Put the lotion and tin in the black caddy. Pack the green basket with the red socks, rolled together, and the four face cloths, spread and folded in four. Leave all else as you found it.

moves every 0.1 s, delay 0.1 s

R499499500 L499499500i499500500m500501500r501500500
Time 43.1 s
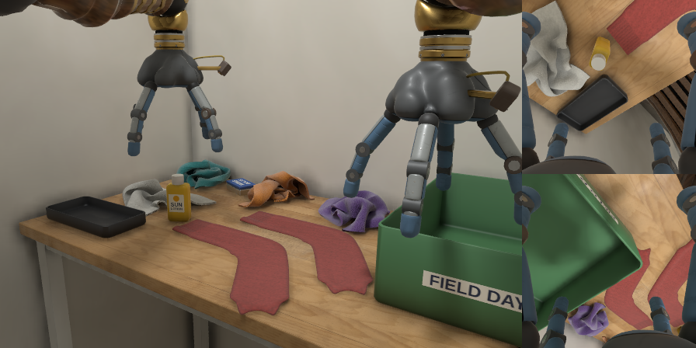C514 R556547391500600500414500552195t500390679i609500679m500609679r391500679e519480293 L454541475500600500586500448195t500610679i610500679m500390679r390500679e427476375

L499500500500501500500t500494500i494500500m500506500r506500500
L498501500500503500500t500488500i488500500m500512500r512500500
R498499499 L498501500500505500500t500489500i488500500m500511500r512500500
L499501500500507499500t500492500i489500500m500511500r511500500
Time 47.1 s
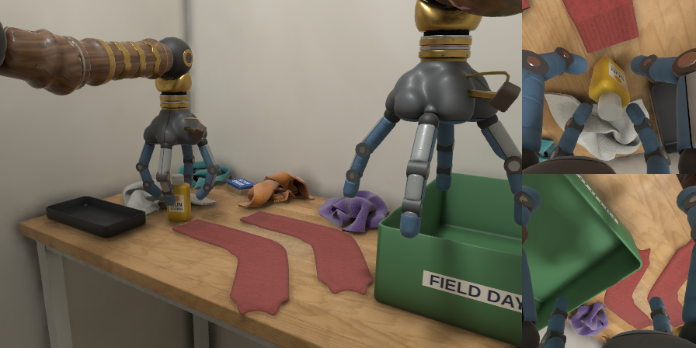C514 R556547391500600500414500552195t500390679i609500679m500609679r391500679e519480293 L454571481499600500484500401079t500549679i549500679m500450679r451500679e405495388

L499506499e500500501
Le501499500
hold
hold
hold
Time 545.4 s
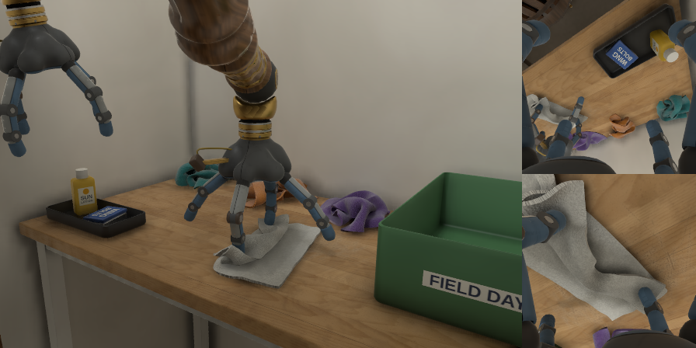C514 R497579444500600501535500594139t500421679i640500661m500579679r360500661e482474347 L407531452511598517407504537180t500600679i599500679m500401679r400500679e316453378

R510490496
R508489495
R506489495
R504488495
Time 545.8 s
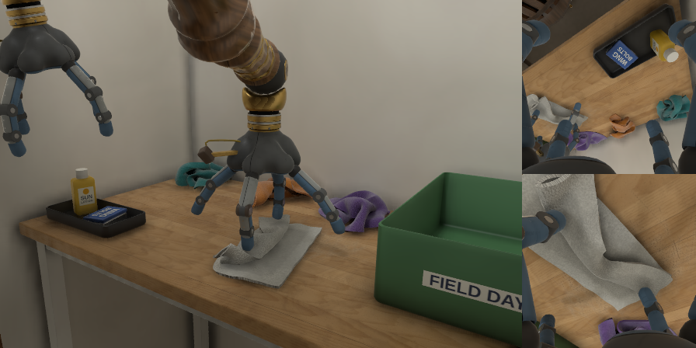C514 R501575443500600501535499594139t500421679i640500661m500579679r360500661e481475344 L407531452511598517407504537180t500600679i599500679m500401679r400500679e316453378

R502487495
R499486495
R498486495
R498486496
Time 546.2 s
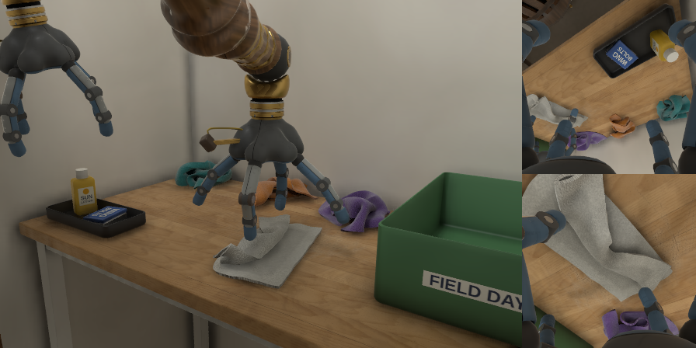C514 R501570441500600501535499594139t500421679i640500661m500580679r360500661e479475342 L407531452511598517407504537180t500600679i599500679m500401679r400500679e316453378

R498487496
R498487495
R498486495
R498487496
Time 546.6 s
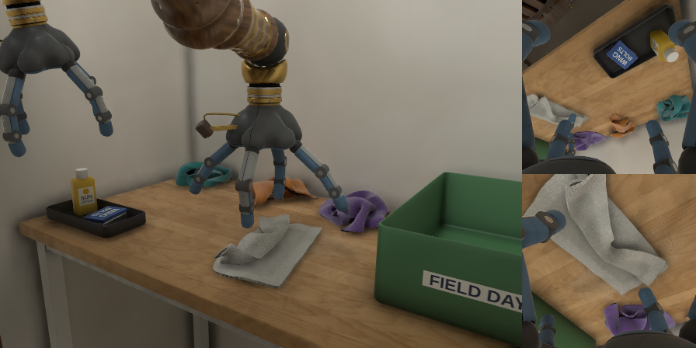C514 R500564439500600501535499594139t500421679i640500661m500580679r360500661e476475339 L407531452511598517407504537180t500600679i599500679m500401679r400500679e316453378

R498489496
R499492497
R499494497
hold
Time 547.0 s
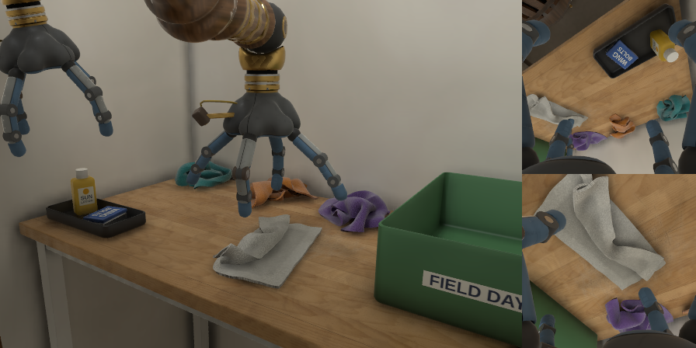C514 R500559438500600501535499594139t500421679i640500661m500580679r360500661e475475337 L407531452511598517407504537180t500600679i599500679m500401679r400500679e316453378

hold
R500499499
hold
Li501500500
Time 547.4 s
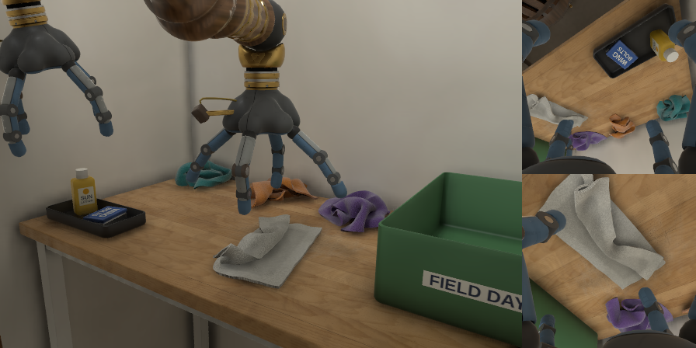C514 R499558438500600500535500594139t500421679i640500661m500580679r360500661e475475337 L407531452511598517407504537180t500600679i599500679m500401679r400500679e316453378

Lt500501500i508500499m500498500r492500499
Lt500505500i521500494m500495500r477500493
Lt500508500i535500486m500492500r469500488
Lt500507500i534500483m500492500r466500482
Lt500504500i524500485r475500485
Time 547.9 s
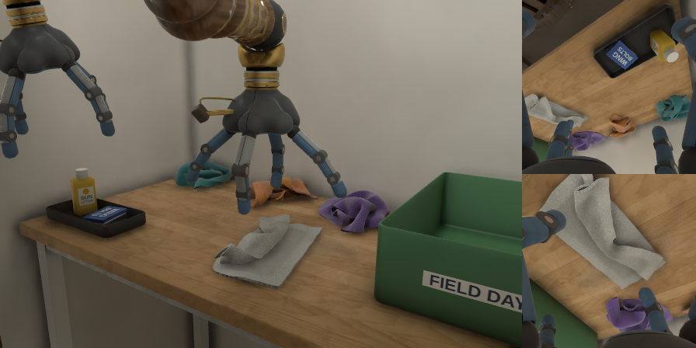C514 R499558438500600500535500594139t500421679i640500661m500580679r360500661e475475337 L407531452511598517407504537190t500605679i621500673m500395679r379500673e316453378

Lt500502500i512500491
Lr495500496
hold
Rt500504500i506500497m500498500r494500497 L501499499t500497500m500503500
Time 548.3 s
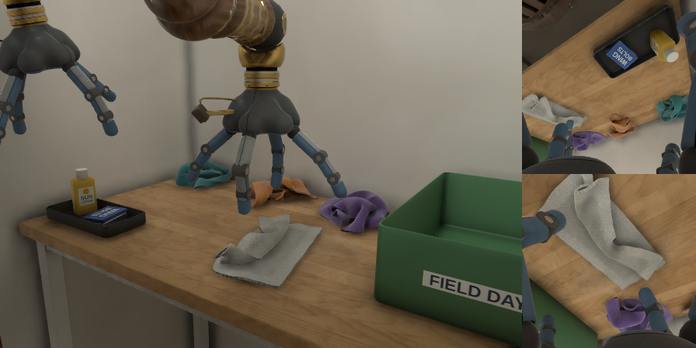C514 R499558438500600500535500594139t500421679i640500661m500580679r360500661e475475337 L407531452511598517407504537195t500610679i645500658m500390679r354500658e316453378

R500500498500502500500t500510500m500492500 L505500502t500491500m500509500
R501501496500504500500t500512500m500488500 L509500506500501501500t500488500m500512500
R501501495500507500500t500511500m500488500 L514500510499501501500t500490500m500512500
R500501495500508500500t500511500m500488500 L519501514499501501500t500493500m500512500
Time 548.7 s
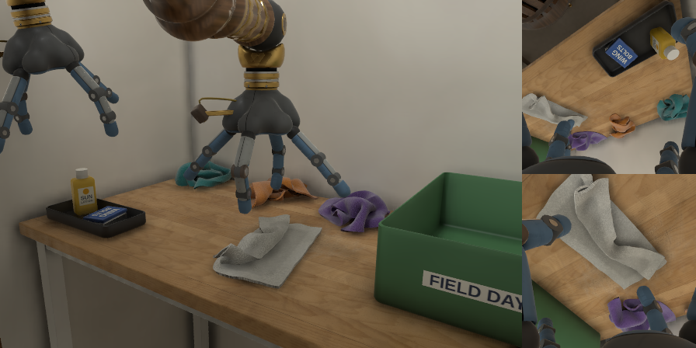C514 R499558437500600500538500593123t500430679i646500657m500573679r354500657e474475337 L409531453511598517407504537182t500601679i646500658m500399679r357500660e318455380

R500501494500509500500t500511500m500488500 L521502517499502502500t500495500m500512500
R501501493500510500500t500511500m500488500 L523502518499503502500t500495500m500512500
R501501493501511500500t500512500m500488500 L524501518499503501500t500494500m500512500
R500501493501511500500t500512500m500487500e491500497 L524501518499502501500t500492500m500512500
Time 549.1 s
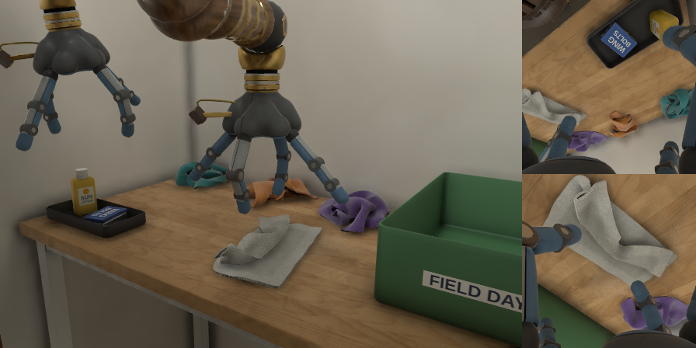C514 R500559436500600500549500587098t500442679i646500658m500560679r354500657e473474335 L417532460510598515408503540161t500593679i646500658m500412679r357500660e329463387

R500501493500511500500t500512500m500487500 L524502518499502502500t500492500m500512500
R501502493500511500500t500512500m500487500 L525502517499502502500t500492500m500512500
R501502493500510500500t500512500m500487500 L526503515499502501500t500492500m500512500
R501502493500510500500t500511500m500487500 L526504513499502501500t500491500m500512500
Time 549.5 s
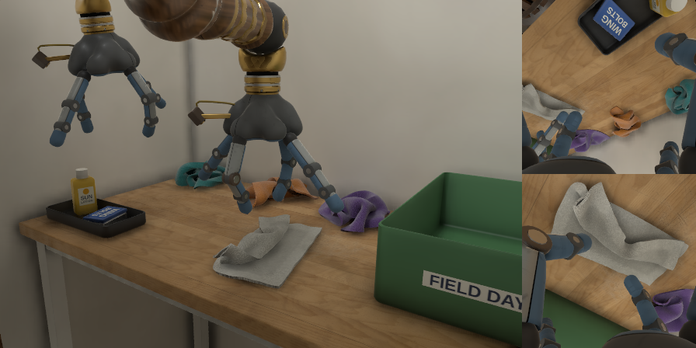C514 R500560433500600501565500576064t500459679i646500658m500543679r354500657e470474334 L429533470508599512410502543133t500582679i646500658m500429679r357500660e344469394

R500501493500511500500t500505498i498500501m500491497r502500501 L527505511499502501500t500491500m500512500
R500501493500511500500t500501500i500500499m500498499r500499500 L528506509499502501500t500492500m500512500
R500501494500511500500t500502499i501500500m500495498r499500500 L528507508499502501500t500489500m500512500
R500501494500511500500t500510496i498500502m500486494r504500504 L529507508499501501500t500488500m500512500
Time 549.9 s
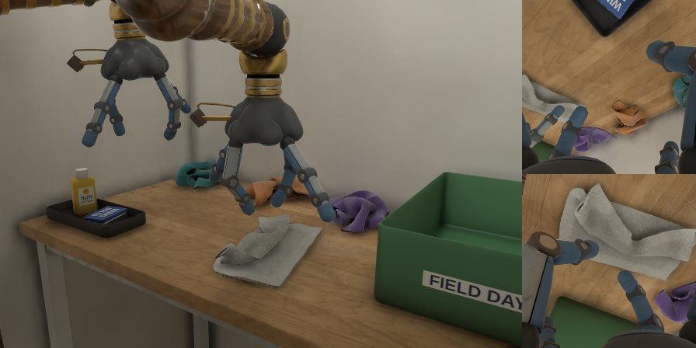C514 R500561430500600501577500564043t500469678i644500659m500531678r355500658e467474332 L441536475506599509411502547108t500571679i646500658m500443679r357500660e359473400

R500502493500510500500t500500501i501500500m500501501r500501500 L529506508499501501500t500488500m500512500
R500502493500510500500t500505499i497500503m500494498r502500501 L529506508499502501500t500487500m500512500
R500501493500511500500t500496503i501500499m500506504r497500497 L528507508499502502500t500487500m500513500
R500501493500511499500t500502499i499500501m500497499r498500498 L528507508499502501500t500487500m500512500
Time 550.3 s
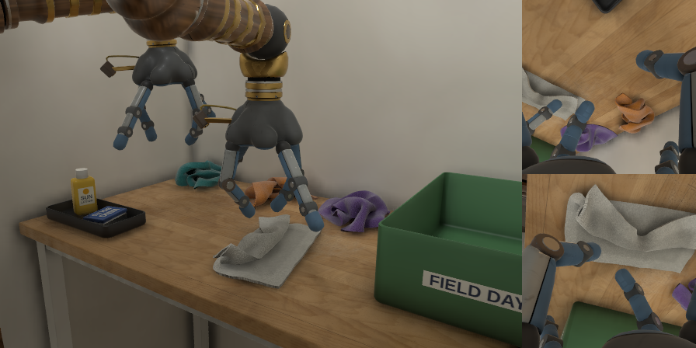C514 R500562428500600500587500550034t500473677i645500658m500526676r357500661e465474331 L454540479505600506413501549078t500555679i646500658m500458679r357500660e375475404

R500501493500511499500t500496502i502500498m500505503r495500496 L528506508499502501500t500487500m500506500
R500502493500510500500 L528506508499502501500t500486499m500505499
R500502494500510500500m500504502r496500496 L529506508499502501500m500502499
R500502494500511500500 L528507508499502501500t500495497i498500502m500511496r499500499
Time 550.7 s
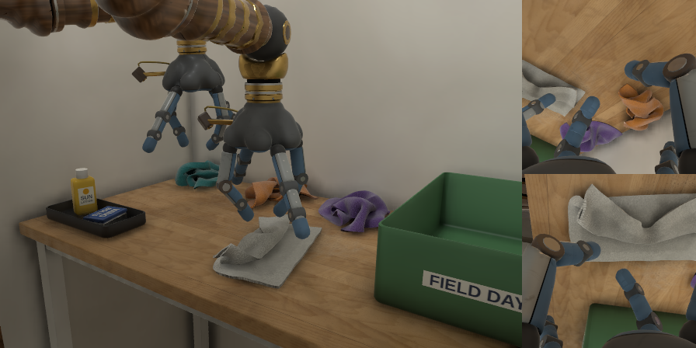C514 R500562425500600500593500536036t500472678i645500658m500527678r357500660e462473329 L466543483503600503414501551052t500540679i646500658m500468679r357500660e391474408

R500502494500511500500 L528507507499501501500t500499500i501500500m500501500r497500497
R500502493500511500500e501500496 L528507506499501501500t500499500m500501500r497500497
R500503493500510500500e503500495 L527507502t500492498i498500502m500508496r499500499
R500504494500510500500e503500496 L526508498500502500500t500500501i500500499m500497501r497500497
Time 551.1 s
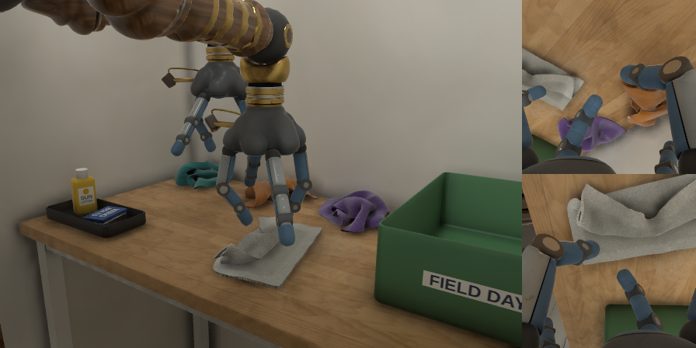C514 R501563423500600500598500518040t500470679i646500658m500529679r354500657e461473328 L480547487500600500416500554040t500533678i646500658m500473678r357500661e406471413

R500504493500511500500e504500496 L525509494t500501500i501500499m500499500
R501504493500511500500e502500497 L524510490500501500500t500496499i499500501m500505498r499500499
R501505494500511500500e499500499 L523511486t500500501i503500497m500499501r496500496
R500505495500510500500e498500499 L523511484t500496499i501500499m500504499r498500498
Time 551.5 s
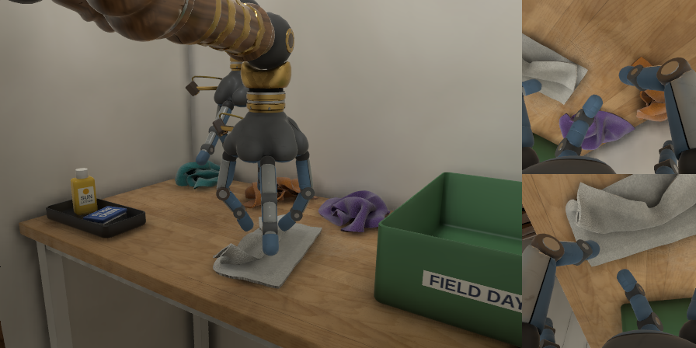C514 R501565420500600500600500501040t500470679i646500658m500529679r354500657e461472326 L492552485500600499417500555035t500530677i643500661m500475677r359500662e415468415

R500505495500510500500e501500498 L522511483t500502502i504500496m500493503r495500496
R501505494500511500500e505500496 L522510484500501499500t500501501
R501505494500511500500e503500497 L522511483
R501505494500511500500 L523511483501501499500r496500496
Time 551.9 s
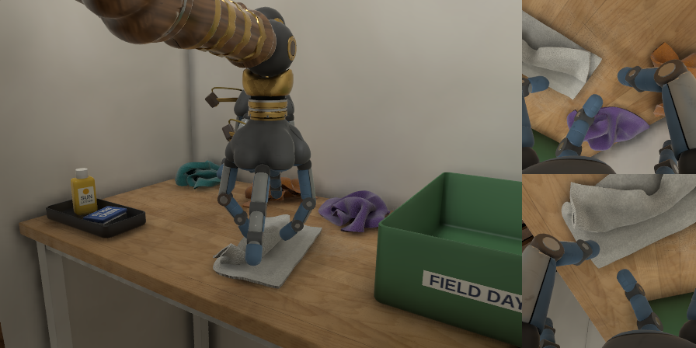C514 R502568417500600500599500484040t500470679i646500658m500529679r354500657e461472324 L502557478500600499417500556037t500529679i642500661m500473678r358500661e422465415

R501505494500511500500 L522512483e520491498
R501505494500510499500e501500498 L522511483500501500500r497500497
R501505494500510499500e505500495 L522511482r496500496
R500505494501511500500e503500497 L520512483
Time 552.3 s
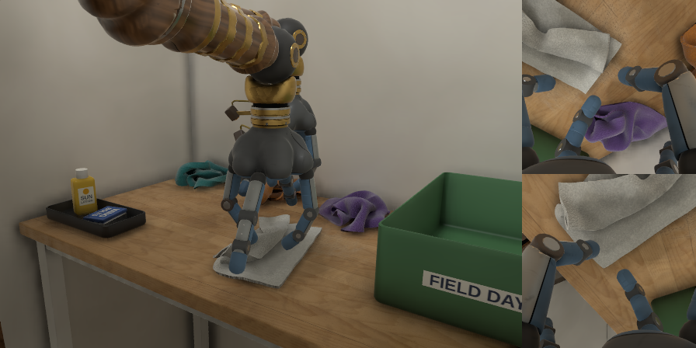C514 R503571415500600500595500467040t500470679i646500658m500530679r354500657e461472324 L513563470500600500418500557039t500530679i642500661m500471679r357500660e431461415

R500505495500511500500 L517512483
R500505494500510500500 L513513483500501499500
R500505495500510500500 L508514484r495500496
R500504495500509500500 L504513486
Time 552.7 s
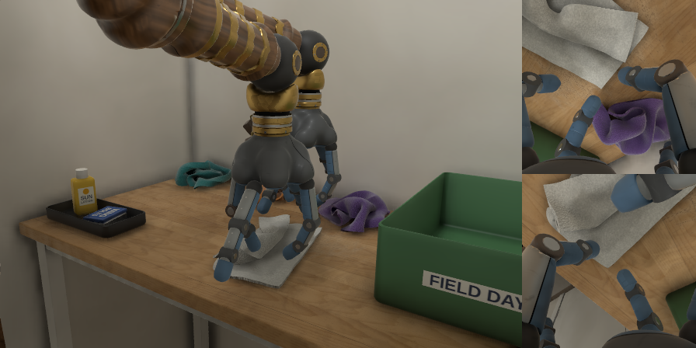C514 R503573413500600501588500452040t500470679i646500658m500530679r354500657e461472322 L521569463499600500418500558039t500530679i642500661m500471679r357500660e438456416

R500503497500506500500 L500511488r497500498
R499502497500504500500e503501498 L499508491
Re504501498
hold
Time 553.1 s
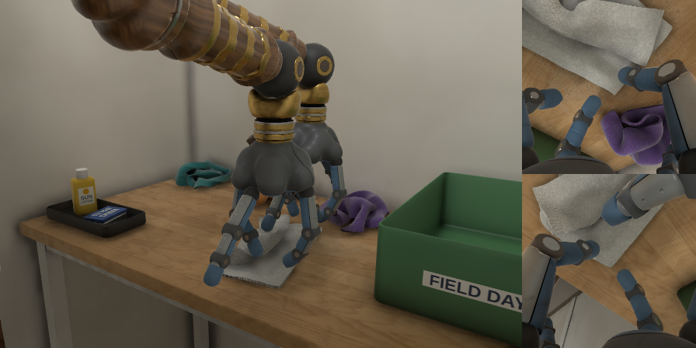C514 R504575411500600500582501443040t500470679i646500658m500530679r354500657e460472322 L522575458500600500418500558039t500530679i642500661m500471679r353500657e441455416

L498499499
hold
hold
L499499500
